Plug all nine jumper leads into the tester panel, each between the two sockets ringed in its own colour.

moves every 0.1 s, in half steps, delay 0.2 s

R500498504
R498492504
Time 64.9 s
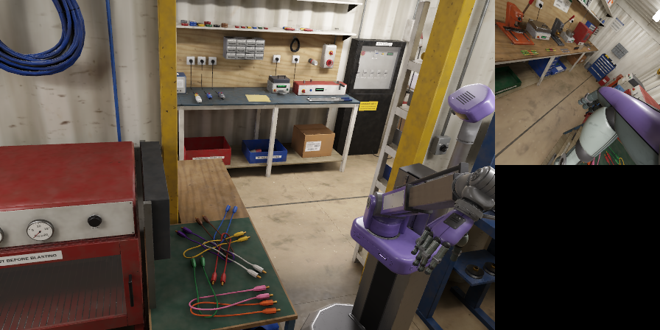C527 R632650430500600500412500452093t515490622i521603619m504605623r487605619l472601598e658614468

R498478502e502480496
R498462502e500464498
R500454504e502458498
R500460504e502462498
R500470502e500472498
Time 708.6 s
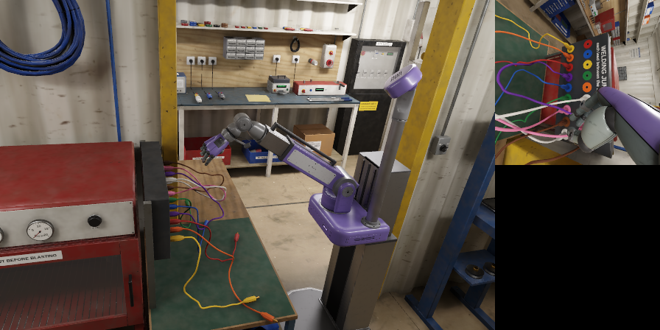C527 R474678610459580544436509424007t515535622i524558622m507557623r491532579l482532570e530647616

R580524516508570501500t501514495i499493498m499493497r500499496l501500498
R576536517508570501500t500502500i500501500m500500499r500499499l500500501
R570550517510568499500t500506498i499497499m500497499r500499498l501500500
R566564518510568497500t499496502i500503501m500504501r500500501l500500502
R558576517508568497500
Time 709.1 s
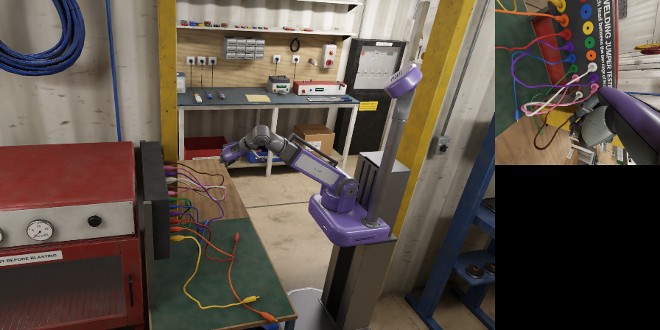C527 R495686615491576564404510474000t516542621i523555621m506554622r491531578l482532570e545655602

R552590517508566497500m500503501
R546602518508560497500l500501501
R538612516506556497500
R530622517504550498500
R522628518504544498500
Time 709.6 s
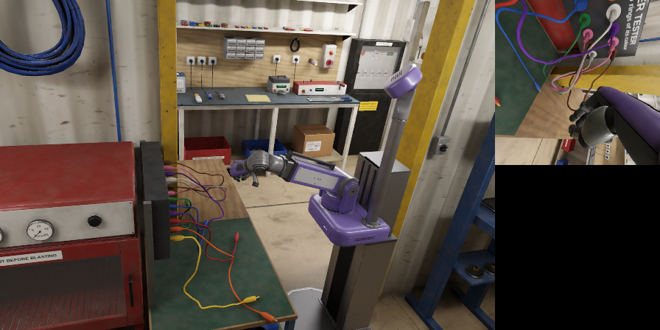C527 R509709619526572564405510529002t515539622i523557622m506557623r491531578l482532570e544675594

R514630519502534502500
R506632520500528504500
R494632521501518506500
R482630522499508510500
R464624524497496514500
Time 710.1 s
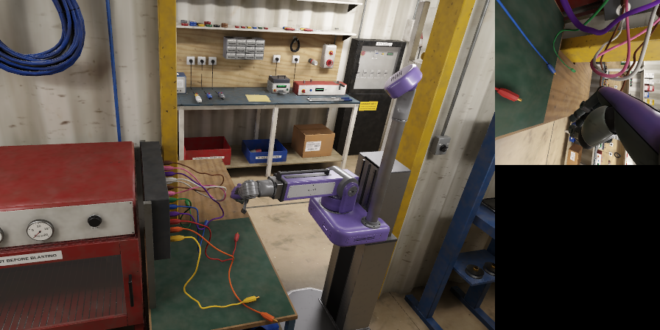C527 R512742624543571556417507555002t515539622i523557622m506557623r491531579l481532570e538703594

R444610525496482518500
R424592525492470521500
R410574527490460521500
R396556528488456521500
R390540529488456519500
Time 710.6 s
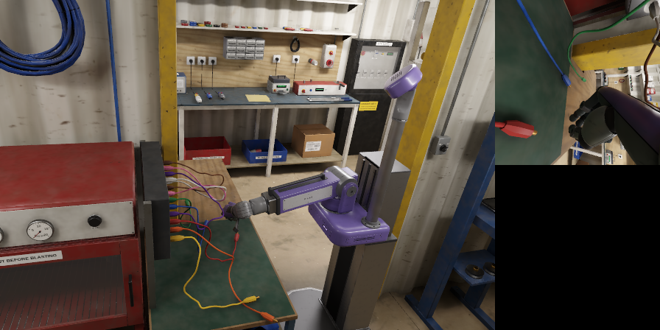C527 R496769630523578558409496541002t515539622i523557622m506557623r491531579l481532571e534725601

R390528531488460517500
R400520530489468513500
R422512526493478509500t500496500i500504501m500504500
R446506519t500492500i500507501m500507500
R471500513t500489500i500510501m500510500
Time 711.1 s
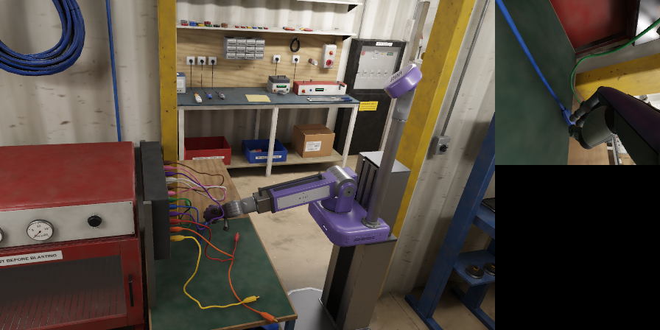C527 R470778637498584554402489514003t515539622i523557622m506557623r491531579l481532571e523731614

R488496505500496502500t500488500i500511501m500511500
R498496502i500508500
hold
R500498502
hold
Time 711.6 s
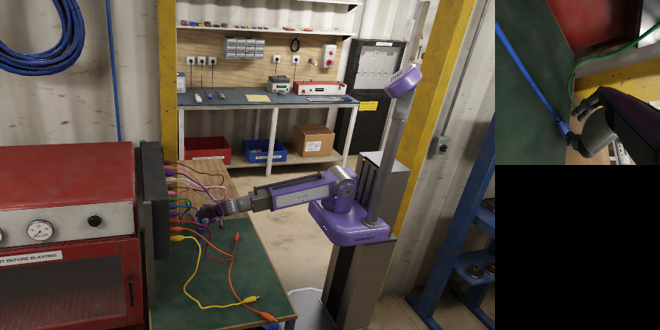C527 R466778638495584553401487511030t515525622i523570623m506570623r491531579l481532571e521732616

hold
hold
R498500502
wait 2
R502498500
hold
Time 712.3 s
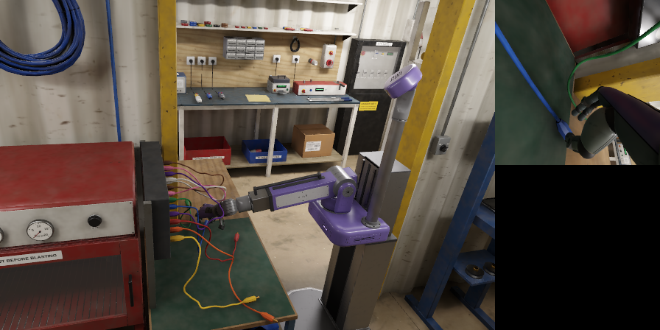C527 R466778638495584553401487511031t515524622i523571623m506571623r491531579l481532571e520732616

hold
R502504504
R505510508
R505516510
R505518508
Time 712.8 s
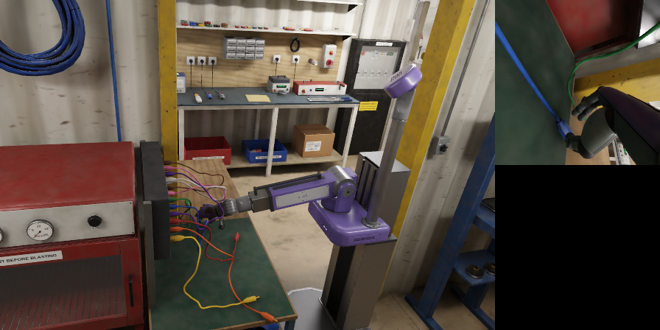C527 R466779638495584553401487511031t515524622i523571623m506571623r491531579l481532571e521733617

R503520506
R502518504
R502514502
R502510502
hold
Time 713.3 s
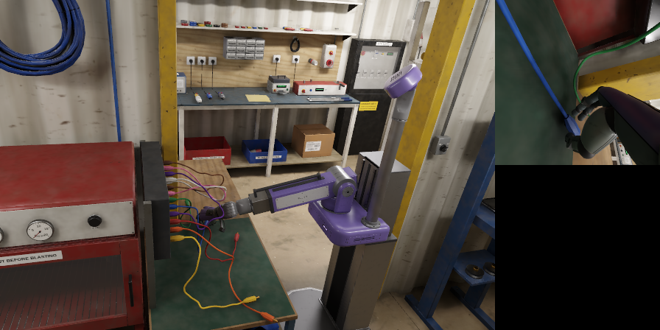C527 R467784640495584553401487511031t515524622i523571623m506571623r491531579l481532571e521737618

hold
Rt501501500i500499500m500499500
R500500500t501504500i500495500m500495500
hold
Rt501504500i500495500m500495500
R500500502t501504500i500495500m500495500
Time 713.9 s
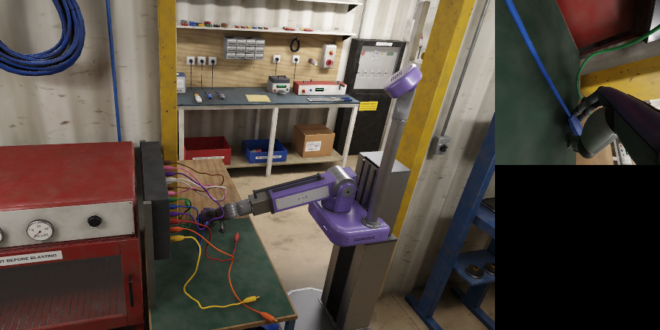C527 R467785639495584553401487511025t514527622i523567623m506567623r491531579l481532571e521737617

Ri500495499m500495500
Rt501504500i500495499m500501500
Rt501500500i500499500m500499500
Rt502511497i499495500m500494498r500499497l501500499
Rt503521491i498489497m500488495r500499496l502499496
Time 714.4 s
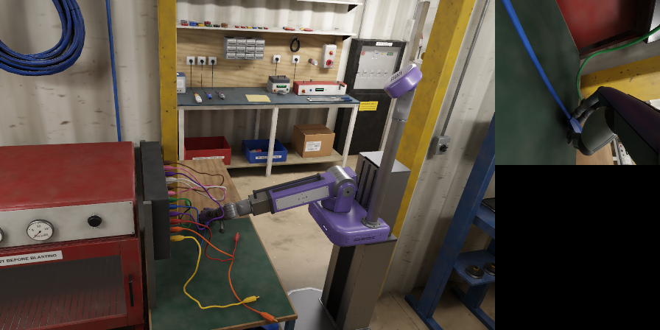C527 R467785640495584553401487511019t514530622i524563623m506564623r491531579l481532571e521737617

Rt504528487i498484495m499485493
Rt503524490i498487497m499488495r500499496l502499496
Rt502518493i498490497m499491496r500499496l502499496
Rr500499496l501499496
Rr500499496l501499496
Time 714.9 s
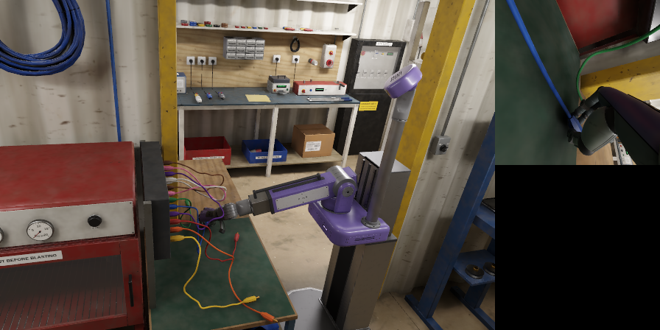C527 R467785640495584553401487511015t515532621i524562623m506562622r491530574l483531565e521737618

Rr500499496l501499496
Rr500499496
Rr500499496l500500498
Rr500499496
hold
R502492502500502500500r500500496l500501499
R502480502
R512462503502504498500
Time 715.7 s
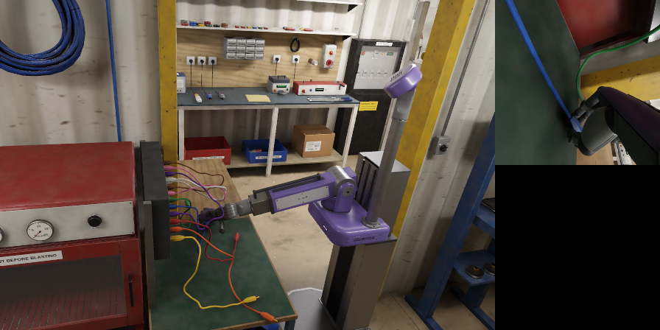C527 R467785640495584553401487511015t514531621i523562623m506562622r492528567l483530558e521737617

R527446505504508496500
R553444509507518489500
R582456512512530481500t502520492i499490497m500491496r500501498l501500500
R603470510514538475500t503523491i499488497m500489496
R613480507513540471500t503525489i498486496m500488495
